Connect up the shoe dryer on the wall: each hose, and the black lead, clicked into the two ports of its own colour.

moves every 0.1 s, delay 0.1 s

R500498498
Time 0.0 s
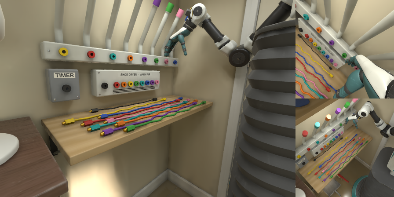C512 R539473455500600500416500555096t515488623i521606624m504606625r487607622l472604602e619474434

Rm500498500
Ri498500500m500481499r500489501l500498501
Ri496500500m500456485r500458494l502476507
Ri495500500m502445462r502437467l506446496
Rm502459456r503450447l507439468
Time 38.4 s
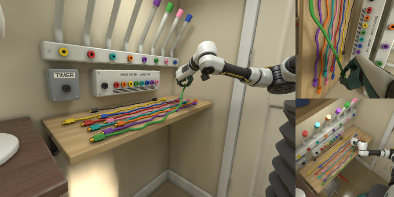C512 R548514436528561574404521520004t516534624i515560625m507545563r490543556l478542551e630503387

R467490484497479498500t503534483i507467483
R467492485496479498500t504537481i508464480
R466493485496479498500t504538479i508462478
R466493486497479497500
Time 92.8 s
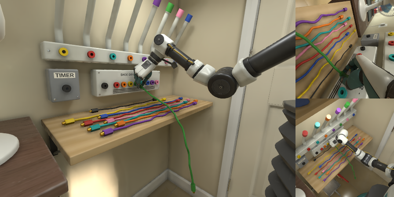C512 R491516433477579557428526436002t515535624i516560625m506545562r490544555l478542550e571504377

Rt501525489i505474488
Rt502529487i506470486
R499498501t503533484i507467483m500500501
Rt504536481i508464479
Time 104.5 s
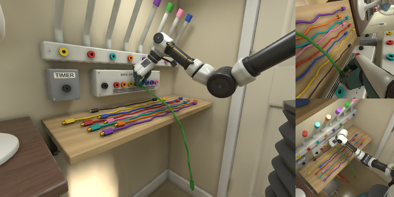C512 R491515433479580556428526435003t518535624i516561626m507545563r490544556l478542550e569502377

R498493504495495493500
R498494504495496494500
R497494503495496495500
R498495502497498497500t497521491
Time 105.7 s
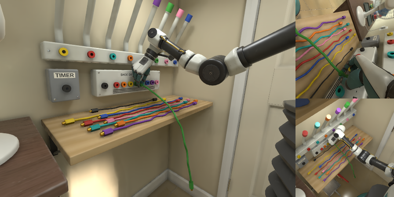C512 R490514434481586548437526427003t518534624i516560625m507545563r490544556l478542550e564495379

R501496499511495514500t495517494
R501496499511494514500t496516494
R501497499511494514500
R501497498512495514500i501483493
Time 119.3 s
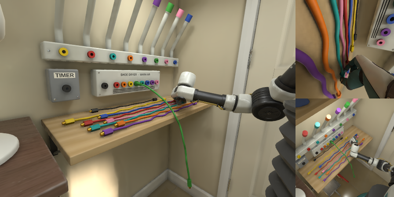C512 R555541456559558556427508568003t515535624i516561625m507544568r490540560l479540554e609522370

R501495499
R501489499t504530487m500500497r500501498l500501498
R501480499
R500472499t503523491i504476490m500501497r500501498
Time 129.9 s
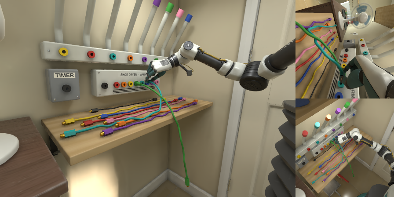C512 R502510435442570541431483430002t517535624i516561625m507545562r490543556l478542551e610499393

Rt500528487i506470485m500501499r500501499
Rt498520492i504477491l500501499
Rt498518493i504480492
Rm500500501
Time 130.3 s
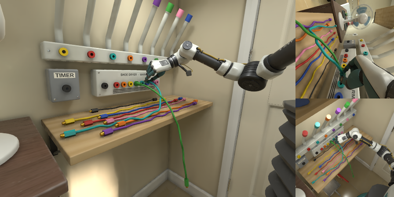C512 R502510435441570540431483429004t516534624i516561625m507546561r490543555l478543550e610499393

Rl500499501
hold
hold
hold
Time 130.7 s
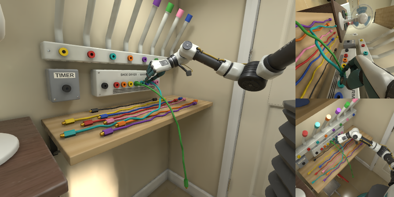C512 R502510435441570540431483429004t514534624i518561626m507546562r490543555l477542551e610499393

Rt503519493r500500501l501500500
hold
hold
hold
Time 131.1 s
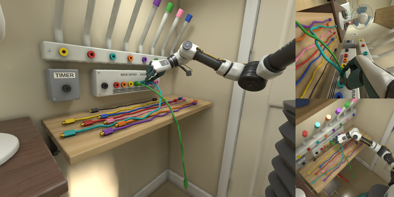C512 R502510435441570540431483429004t515534624i518561626m507546562r490543556l478542551e610499393

hold
hold
hold
Rt504520493i501481492
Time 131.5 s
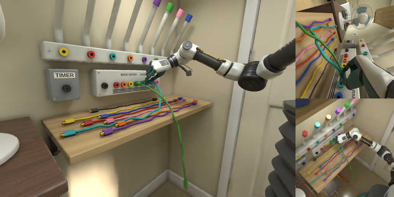C512 R502510435441570540431483429004t515534624i518560626m507546562r490543556l478542551e610499393

hold
hold
hold
hold
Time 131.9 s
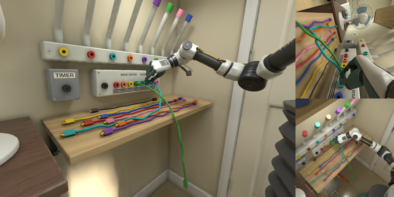C512 R502510435441570540431483429004t517533624i516560625m507546562r490543556l478542551e610499393

hold
hold
R499501503499500500500
R498505507
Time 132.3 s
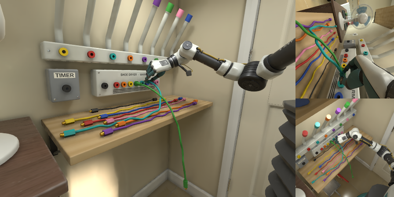C512 R501510435441570540431483429004t517533624i516560625m507546562r490543556l478542551e609499393

R495507511498501499500
R494507512
R493504510t500521493
R495501506
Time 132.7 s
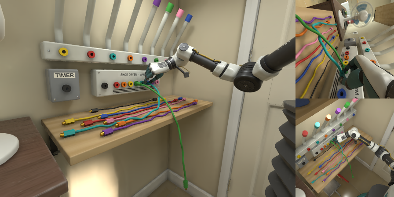C512 R499513440442572539431482430004t519534625i516560625m507546562r490543556l478542551e603500392

R497498502500500500500
Rt498524491i504478491
Rt498527488i505474488
Rt498531486i506470486
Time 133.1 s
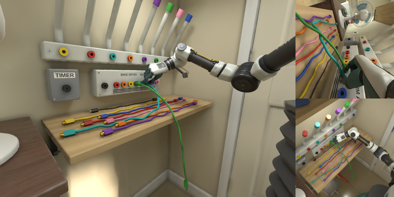C512 R499513440442572539431482430003t520535624i516560625m507546562r490543556l478542551e602500392

Rt499534483i507467483
R499497503500498499500t500538479i508462478
R500497505499494499500
R500497507499492499500t499538479
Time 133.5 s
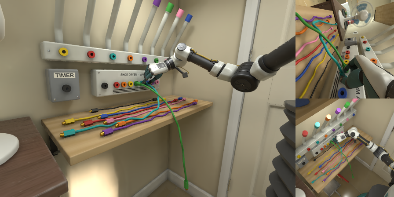C512 R499513440442573536433482428002t520536624i516561625m507546562r490543556l478542551e600499392

R500497506499493499500t498537480
R499497505
Rt497535481i508460477
R498498504
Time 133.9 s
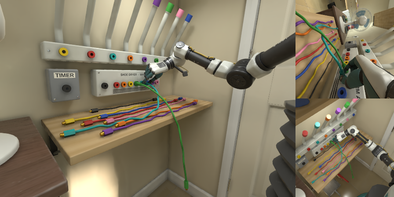C512 R499513441440574531438482424001t521537624i516562625m507546562r490543556l478542551e597497393

hold
hold
R500498502
R502499499
R504499497t496535481i508459476
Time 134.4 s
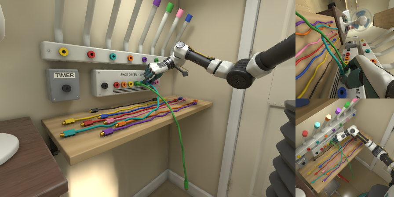C512 R500513441440574532437482424002t519537624i516562625m507546562r490543556l478542551e598497393

R505499495
R505498495
Rt498529486i507464482r500500499
Rt498522491i505471487m500500499l500501499
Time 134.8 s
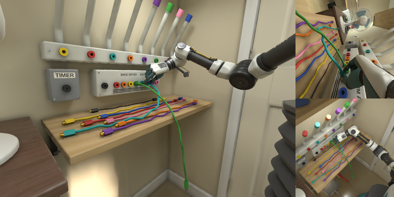C512 R501513440440574532437482424002t514536624i516561625m507546562r490543556l478542551e601497393

Rt499515494i504478491
Rt501517494
Ri502480492m500500501l500499500
hold
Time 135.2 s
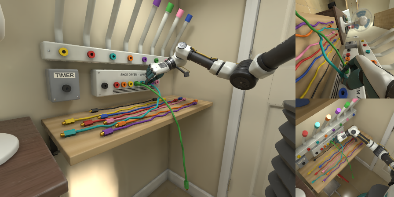C512 R501513440440574532437482424004t512534624i518560625m507545562r490543555l478543550e601497393

Rt503519494r500500501l501499501
hold
Rt504520493
hold
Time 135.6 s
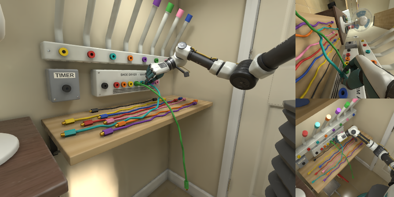C512 R501513440440574532437482424004t513534624i516560625m507545562r490543556l478542551e601497393

hold
hold
R500498498499503498500
R500499498497505496500
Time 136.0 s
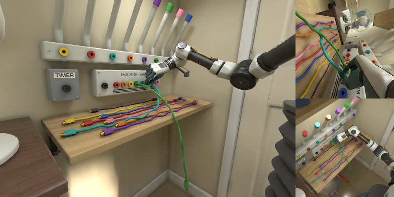C512 R501513440442575533435482426004t513534624i516560625m507545562r490543556l478542551e601497393

R499499497496506496500
R500499498497505497500t504520493
R499498500
R498498501
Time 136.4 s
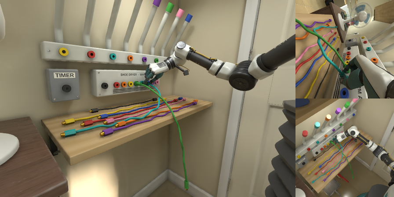C512 R501514440446578533431482430004t515533624i516560625m507545562r490543556l478542551e600498392

R497498502500500499500i503482493
R497498502
hold
R499498501t501524491i504478491
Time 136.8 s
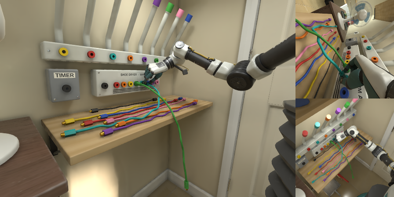C512 R500514440447578533431482430004t517534624i516560625m507545562r490543556l478542551e597498392

Rt501528488i505474488
Rt502532486i506470486
Rt502535483i506467483
Rt503538480i508464480
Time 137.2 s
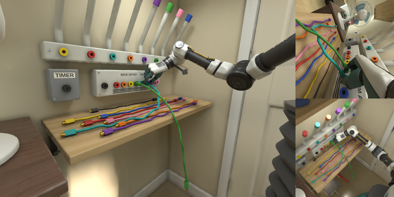C512 R500514441447578533431482430003t517535624i516560625m507545562r490543556l478542551e597498392

R500499500t503539479i508462478
R501499499
R501499498
R500499498
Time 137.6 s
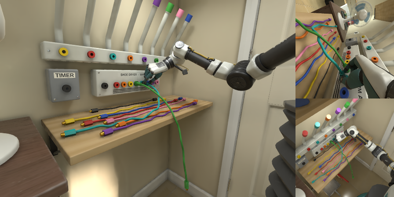C512 R500514440447578533431482430003t517535624i516560625m507545562r490543556l478542551e597498392

R499499497
Rt502535482i507465481
R498498498t503538479i508462478
R498498500t503532484i506467483r499500499
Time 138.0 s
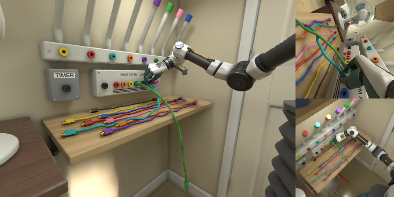C512 R499514440447578533431482430003t516535624i516560625m507545562r490543556l478542551e597498392

R497498500t502525490i505475489m500500499r499501498l500501499
R498498500t501522491i504477491r500501499
Rt501527489i505474488
Rt501531486i506470486m500500501r500500501
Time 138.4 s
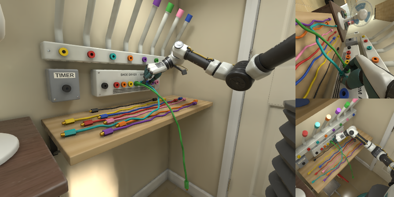C512 R499514440447578533431482430003t517535624i516560625m507545562r490544555l478543550e596498392

Rt502534483i507466482l500499501
R500498500499499500500t503539479i508462478
R499497503497495497500
R499495506495491494500l501500500
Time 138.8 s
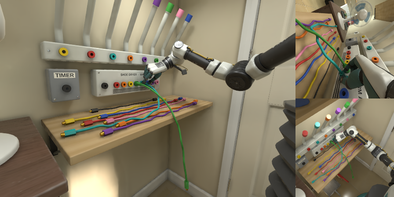C512 R499514441448580529433482428002t517535624i516560625m507545562r490544556l477542551e595497392

R498495506495491494500
R497496505496494496500
hold
hold
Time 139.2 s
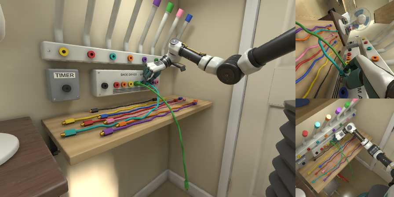C512 R498513442450584521438482424002t518535624i516560625m507545563r490544556l478542551e585492393

hold
R498499504501496501500t501537480
R496499506502492502500t500536481i507463479
R495498507502492502500
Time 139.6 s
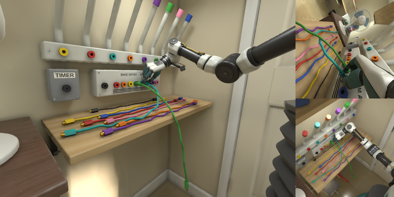C512 R498513442447583518443482420002t518536624i516560625m507545563r490544556l478542551e583490393

R493498506502495502500t500535482i507464480
R493499505t501535482i506465481
hold
hold
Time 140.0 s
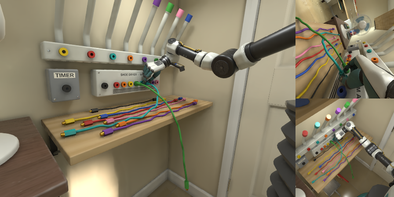C512 R498513443446582517446482418002t520536624i517561625m507545563r490544556l478542551e580487393

Rt500534483i506466482
hold
hold
hold
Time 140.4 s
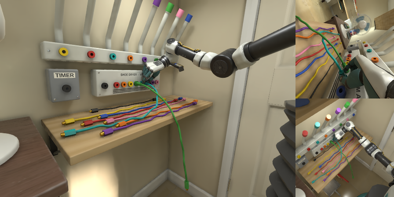C512 R497513443446582517446482418002t521536624i516561625m507545563r490544556l478542551e579486393

hold
R500499501
R502500499
R504500497
R504500496
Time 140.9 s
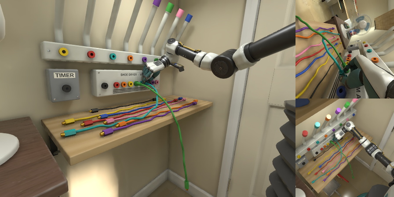C512 R497513443446582518446482418002t520536624i515561625m507545563r490544556l478542551e581488393

R504499496
hold
hold
R503499497
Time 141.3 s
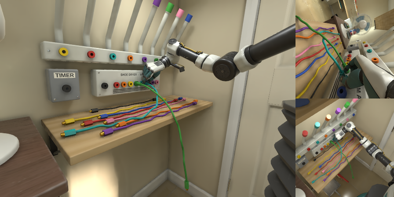C512 R498513442446582518445482418002t519536624i515561625m507545563r490544556l478542551e583489393

hold
Rt501518493i503481493
R502499498t501500500i500499500
Rt500498500i500502500
R501499499t500496500i500504500
R503497498t499493500i500504500m500500502r500499502l500499501
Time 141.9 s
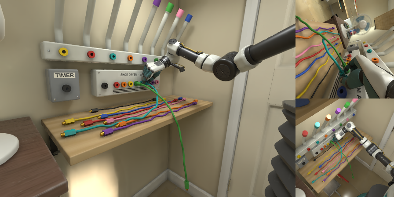C512 R498513442446582518445482418006t519534624i515564626m507545563r490544556l478542551e583489393

R506492495t498494500i500504499m500498507r500498505l501497503
R514487492501503500500t498497500i500501500m500499504r500499503l500499504
R522482489502507499500t498499500i500499500m500499506r500498505l500499503
R529481489503512498500t498500500m499500505r500500504l500501504
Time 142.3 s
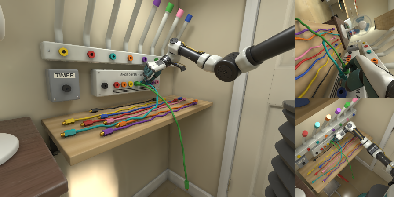C512 R501511441446582520443483419013t517528624i515567625m507544568r490542560l478540554e591492394

R532483494504516498500m499500505l501499505
R532488501505519497500m500500503r500500502
R529494507505520497500m500500502r500500502
R525498511505520497500r500499501
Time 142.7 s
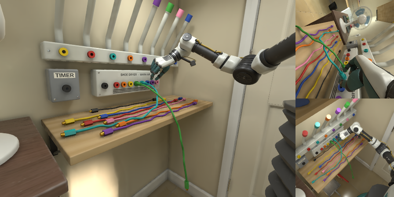C512 R514506441457582537425490435012t515528624i515566626m506543573r490541564l479539559e613490397

R523500513505520498500r500499501
R521500514505520498500r500499501
R520501513505520497500
R519502513505520497500
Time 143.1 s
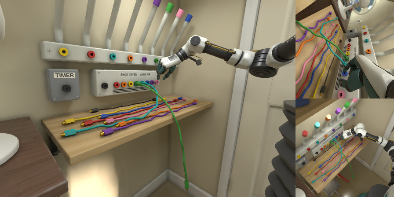C512 R523507447471581551410496456012t515528624i515566626m506543574r490540566l479539559e627482399

R518503514505520497500
R517503514506520497500
R516504514505520497500
R516505514505520498500
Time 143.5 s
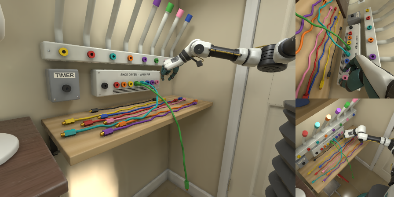C512 R530508453489578562402502480012t515528624i515566626m506543574r490540566l479539559e631481398

R516507515505521498500
R516508516506521497500
R514508516506521497500
R514509516505520496500
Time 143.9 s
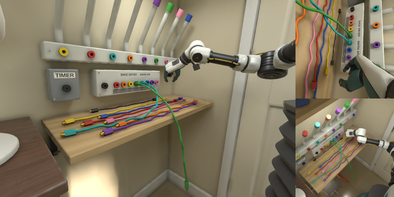C512 R536511458506574566400506503012t515528624i515566626m506543574r490540566l479539559e626492394

R515511516505520497500
R515512516505520496500
R515513517505521497500
R515513518505521496500
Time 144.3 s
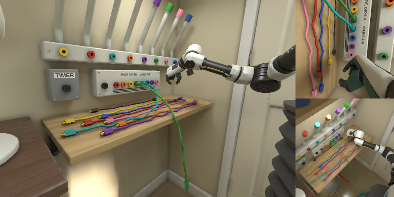C512 R543516466529569566406509532012t515528624i515566626m506543574r490540566l479539559e616504389

R515514518505521497500
R516516519505520496500
R516518520505520497500
R516520520505519496500
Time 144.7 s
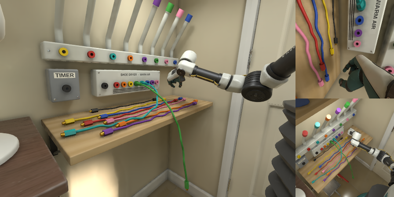C512 R548522472546565560416510553012t515528624i515566626m506543574r490540566l479539559e605509385

R513520518505517497500
R510519515504513497500
R505516510503509499500
R503511505502506499500
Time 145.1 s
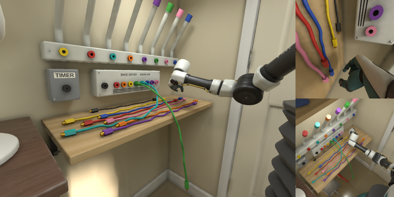C512 R554530479561560552430510571012t515528624i515566626m506543574r490540566l479539559e597511382

R501506501
hold
hold
hold
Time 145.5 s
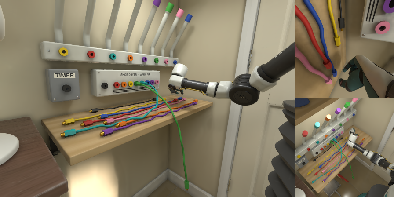C512 R554532479563559551432510573012t515528624i515566626m506543574r490540566l479539559e595511381

R501502501501500500500
R502507504501501500500
R503516505
R503520506501501500500
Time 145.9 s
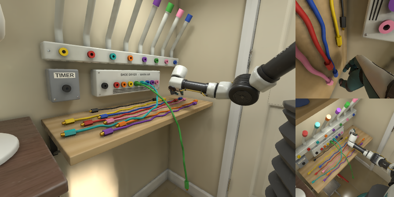C512 R554535481563559551433509573012t515528624i515566626m506543574r490540566l479539559e594511381

R502519503
R501513501
R500506499
hold
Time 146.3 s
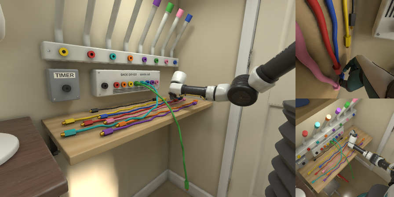C512 R555541482564558551433509574012t514528624i515566626m506543574r490540566l479539559e592512380

hold
Rt501500500i500495500
hold
Rt501500500i501494500
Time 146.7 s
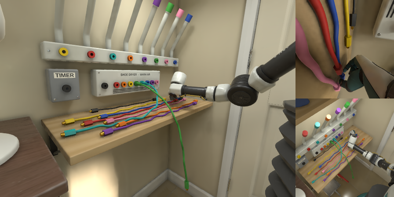C512 R555542482564558551433509574011t514527624i515563626m506543574r490540566l479539559e592512380

Ri501493500
Ri501493500
Ri501492499
Ri501492499
